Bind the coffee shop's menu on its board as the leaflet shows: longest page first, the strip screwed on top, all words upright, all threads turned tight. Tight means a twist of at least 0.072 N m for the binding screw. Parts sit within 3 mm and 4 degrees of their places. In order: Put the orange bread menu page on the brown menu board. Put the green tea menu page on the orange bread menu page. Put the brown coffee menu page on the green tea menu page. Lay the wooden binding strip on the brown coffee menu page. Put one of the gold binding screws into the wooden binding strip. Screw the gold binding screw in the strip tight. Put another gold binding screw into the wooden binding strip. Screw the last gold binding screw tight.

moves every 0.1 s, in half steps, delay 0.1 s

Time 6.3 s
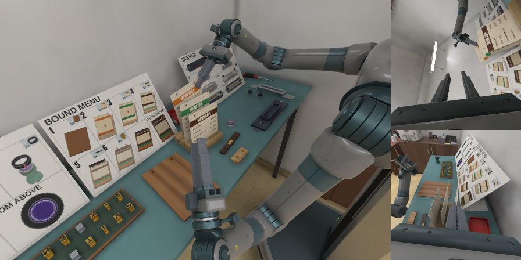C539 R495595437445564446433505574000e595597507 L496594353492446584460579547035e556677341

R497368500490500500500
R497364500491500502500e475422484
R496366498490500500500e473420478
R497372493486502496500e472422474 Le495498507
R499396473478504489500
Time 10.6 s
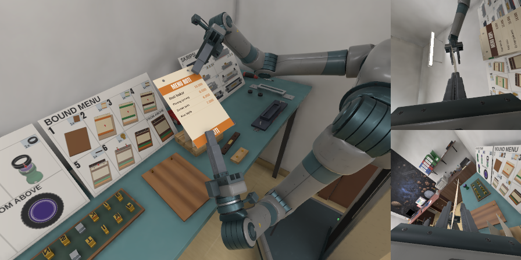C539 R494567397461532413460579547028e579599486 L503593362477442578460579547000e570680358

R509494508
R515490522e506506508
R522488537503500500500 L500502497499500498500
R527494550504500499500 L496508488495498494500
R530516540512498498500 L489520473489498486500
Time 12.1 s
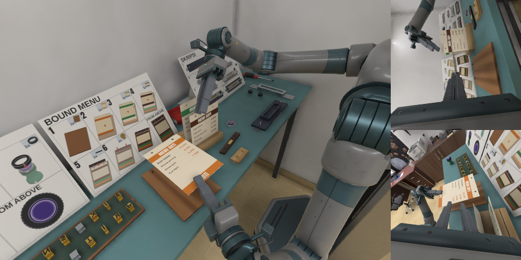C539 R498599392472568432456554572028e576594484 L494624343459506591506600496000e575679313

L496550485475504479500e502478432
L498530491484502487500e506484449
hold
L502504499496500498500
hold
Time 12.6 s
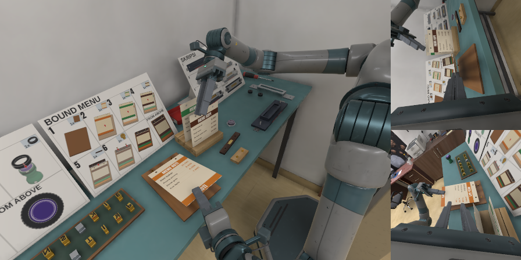C539 R498600392472569433456553572028e576594483 L493633341463524590518597481000e576675299

L503498500
hold
L503496500
L497498505
L492500512
L482502519
L477504526
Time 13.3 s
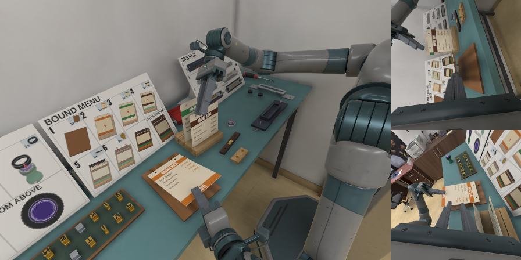C539 R498600392472569433456553572028e576594483 L492633342463525590518596481000e575675300

L479506525
L485508520
L493508511501500502500
L498508504
L501508502
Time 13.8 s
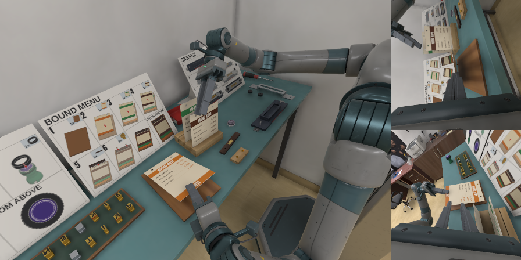C539 R498600392472569433456553572028e576594483 L488635346463525590518597481000e573675302

hold
L503502500
hold
L503500500
L502500499
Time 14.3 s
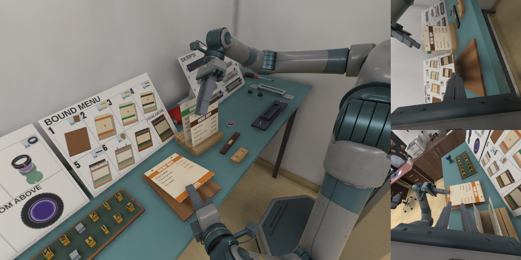C539 R498600392472569433456553572028e576594483 L488636346463524590518597481000e574676303

L503502497
hold
hold
L503498500500500500540
L503498500500500500540
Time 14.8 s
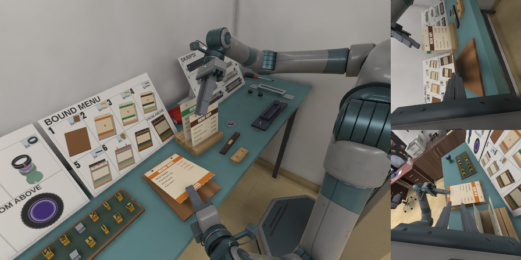C539 R498600392472569433456553572028e576594483 L488637346463524590518597481000e574676303

L503498500500500500540
L503498500500500500540
L503498500500500500534
hold
hold
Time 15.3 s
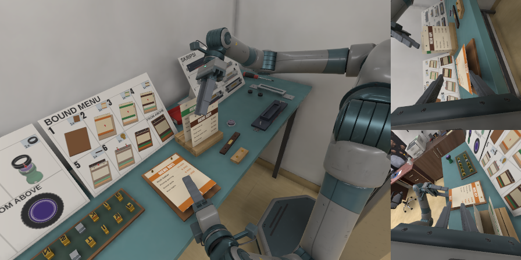C539 R498600392472569433456553572028e576594483 L488637346463524590518597481079e574676303

hold
R510496515501500504500 L507496492
R518494535505500509500 L512496483
R530492563508500517500 L518494468
R542490587510500522500 L522488460503500503460
R552490607511498527500e567520587 L521472468509504511460
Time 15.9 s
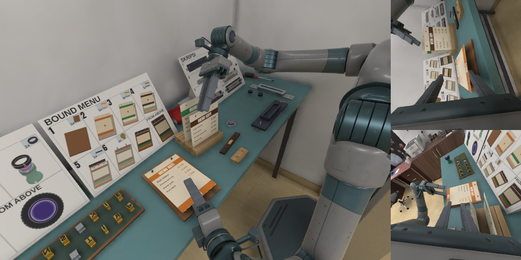C539 R502599401466569436452546575028e581595491 L490636341463524590518597482074e576675300

R560490616514496530500e577522590 L518452488519506521461
R559494619516494533500e586524588 L511426514529510530500e476514553
R553498621519492533500e590524584 L508406535537512537500
R540512617520490535500 L505392547544512542500
R523522609523488535500 L504388553545514543500
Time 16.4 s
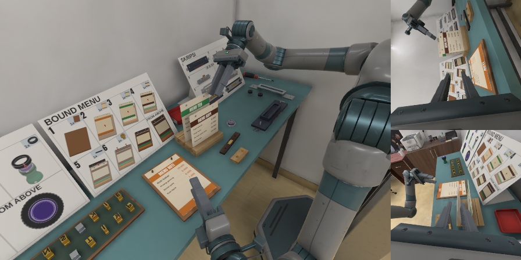C539 R512598424454567442441526577028e596599507 L492623343466501594499600499035e574677307

R506526585519488531500 L506386552546514545500
R498524558516490523500 L507388551545514546500
R495514532510494515500 L508392548545514543500
L509398544542512540500
L509416534533510532500
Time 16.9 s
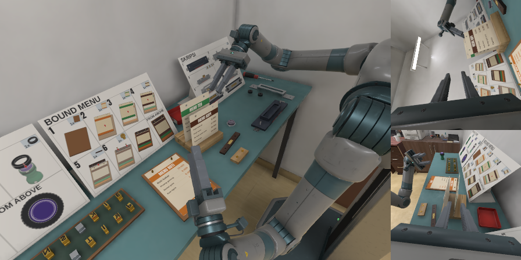C539 R513603438445564446433505574028e609605516 L492600354482461590469589533035e561678328

L507440525524508524500
L506466513514504514500
hold
hold
L503496500
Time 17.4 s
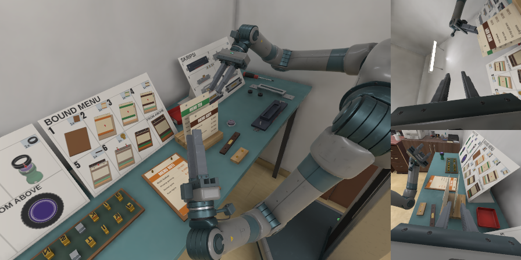C539 R513603439445564446433505574028e609605516 L493590358492446584459579546035e554676341

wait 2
R498506494
R492514486
R480528475502500499500
R470538465
R463546458
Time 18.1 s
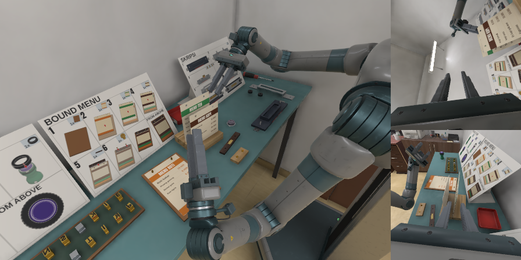C539 R511605437445564446433505574028e608606514 L493590358492446584459579546035e554676341

R462546459
R470538465
R480526475501500502500
R492514486
R498506494
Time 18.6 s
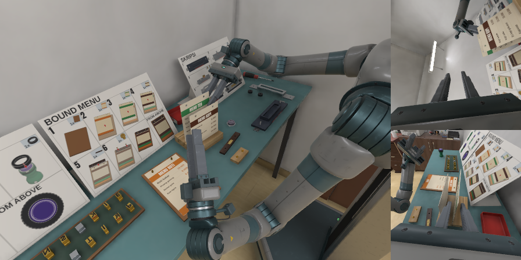C539 R503614429446565447433505574028e602610508 L493590358492446584459579546035e554676341

hold
R503498500500500500472
hold
hold
hold
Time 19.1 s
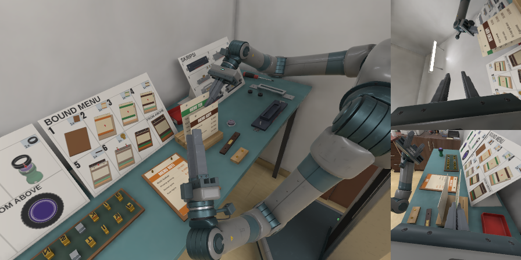C539 R503615428445565447433504574000e601611507 L493590358492446584459579546035e554676341

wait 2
R503488500
R503474500
R500452500
R500432500498500501500
R497412500496500501500
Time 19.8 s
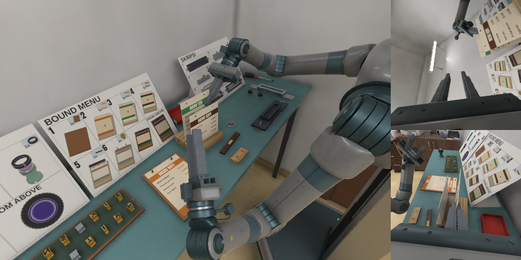C539 R503610428445565447433504574000e599606508 L493590358492446584459579546035e554676341

R496400501492498499500
R493386501488496497500
R493376501486496496500
R493366501485498497500
R494364499483500495500
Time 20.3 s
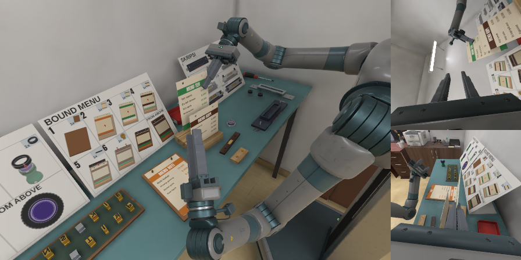C539 R501591428447562442432510572000e595596507 L493590358492446584459579546035e554676341

R495370491477500490500
R494382479469502484500
R492410461458504477500
R488444440452506472500
R486480419448508467500
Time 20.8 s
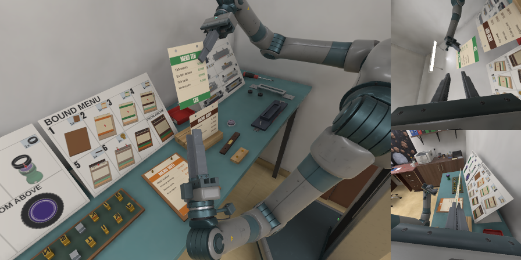C539 R499564424453553429435534568000e587583501 L493590358492446584459579546035e554676341

R485504404446510464500e463564445
R485518394447510463500
R486524396453508466500
R490520413465506472500
R496516437475504479500
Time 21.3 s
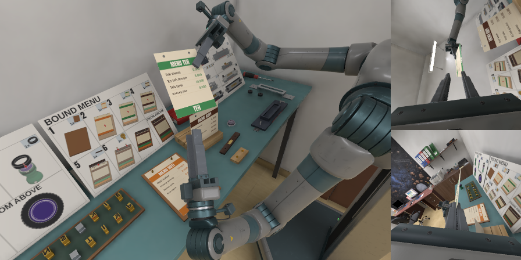C539 R494566404460535415453571552000e580596490 L493590358492446584459579546035e554677341

R500508464487504487500
hold
hold
hold
hold
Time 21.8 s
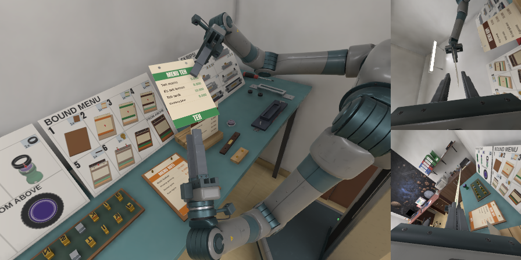C539 R494568397461532414460579547000e579598487 L493590358492446584459579546035e554677341

L502494506
L501490514
L500482526
R503496500 L499476534500502500500
L498472540
L498472542
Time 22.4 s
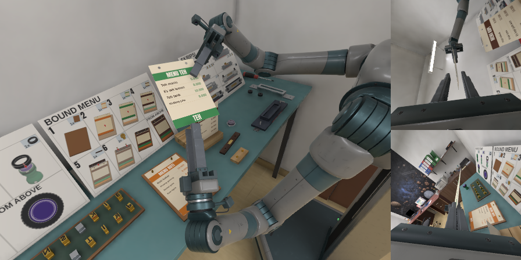C539 R493567397461532414460579547000e579598487 L492587363493446584460579547035e552676344

L498476535
L500482526
L501488514
hold
hold
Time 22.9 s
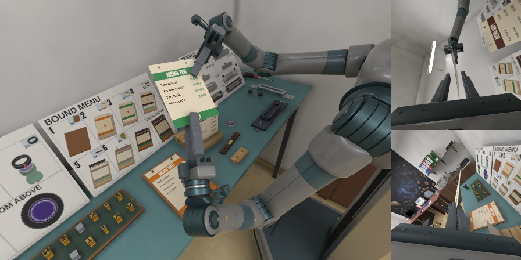C539 R493567397461532414460579547000e579598487 L492584368493446584460579547035e550675347

L503498500502500499465
hold
hold
hold
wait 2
R503498500500500500528
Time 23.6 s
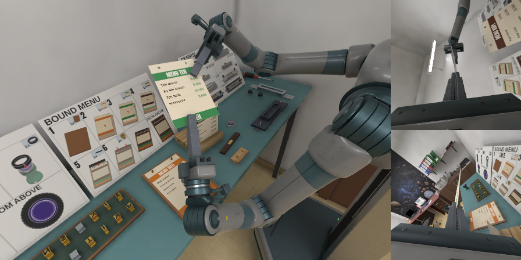C539 R493567397461532414460579547000e579598487 L492584368493446584460579547000e551675348

hold
hold
hold
R508496507
R513490520
R522488537 L499500496499500498500
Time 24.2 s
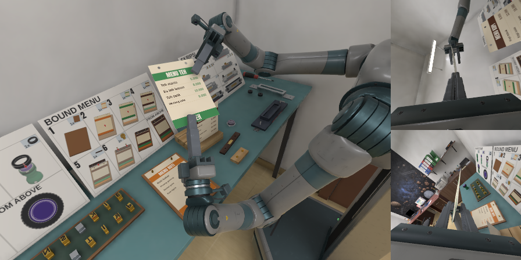C539 R493567397461532414460579547028e579598487 L492584368493446584460579547000e551675348

R530490550501498502500 L491502489496496495500
R531510545507494502500 L478510476492492486500e496500473
R527540522515488506500 L466520463485486478500
R519574492523482507500 L458532451481482469500
R515600468530478509500 L457546443474478464500
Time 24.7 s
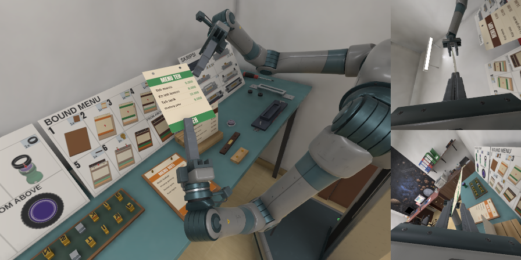C539 R499570405464536414457575550028e583599493 L487587364484452586465585540000e550675340

R511612456534474511500 L465562443470478460500
R508612453534472511500 L478576451466478461500
R507600458530474509500e475508459 L496586460463482460500
R505576468525480506500 L509596467460486460500
R504548479517486505500 L522606473458492460500e555498412
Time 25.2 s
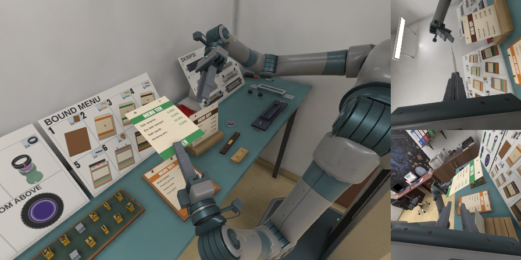C539 R500593396476553419442559556028e579601486 L481602353460482590488598514000e559676318

R502522490 L529612472458496460500e552492415
L533610474460502463500
L530600473463506466500
L524582478470506473500
L516560482478506479500
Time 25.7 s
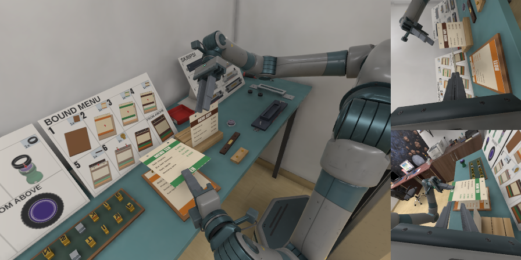C539 R500598394479557421438555556028e578601484 L487625348460520589515598485000e569674301

R503498500 L511536488486504486500
L508516494
hold
hold
hold
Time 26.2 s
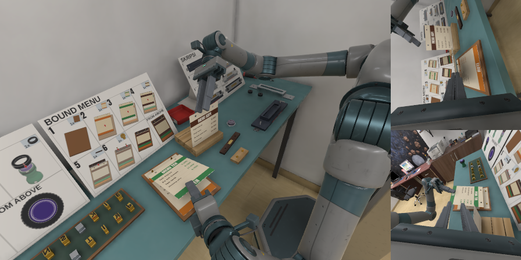C539 R500598394479557421439556556028e578601485 L488632346464531588523594476000e570672297

L498498507
L493500513
L483502521
L480504526
L482506525
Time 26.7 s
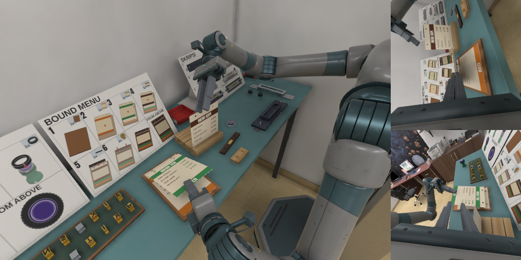C539 R500598394479557421439556556028e578601485 L486632348464531588523594476000e569672298

L487508518e488506520
L493508511
L498508504
L501508502
L503506500
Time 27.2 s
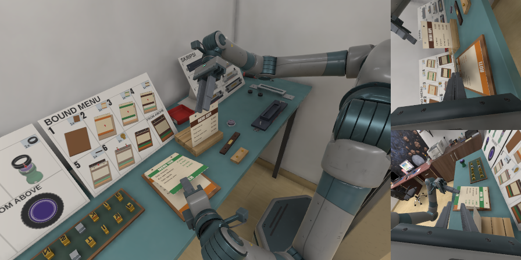C539 R500598394479557421439556556028e578601485 L483635351464531588523595476000e567674301

hold
hold
hold
L504500499
hold
hold
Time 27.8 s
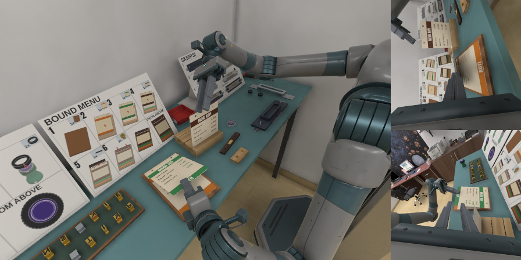C539 R500598394479557421439556556028e578601484 L483635351464530588522595477000e568674302

hold
L504498499500502500540
L504498499500502500540
L503498500500500500540
L503498500500500500540
